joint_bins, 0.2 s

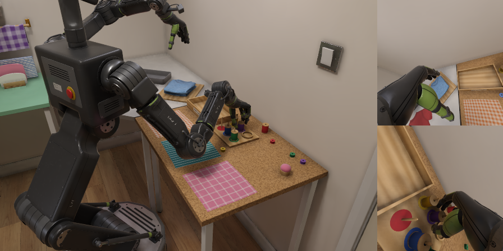R joints 20 31 -6 102 11 -84 9, 516 -385 45, -5 -27 -96, 99 -11 -2, 44, tips 15 17 125, 24 76 125, 6 77 125, -10 40 63, -22 40 56. L joints 111 7 -80 89 73 -98 79, 480 -63 366, 0 0 -100, -100 0 0, 96, tips 15 12 123, 21 -106 124, 4 -106 125, -13 -107 122, -28 -104 102. Torso joints 397. Base. Camera -513 -910 731, 66 53 -52, 62 -78 -1

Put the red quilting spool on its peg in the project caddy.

128 128 128 128 128 128 128 117 128 128 128 128 128 128 128 128 128 128 128 129 128 128 131 128 128 128 128 128 128 128 255 128 128 128 128 128 128 128 128 128 128 128 128 128 128 128 128 128 128 128
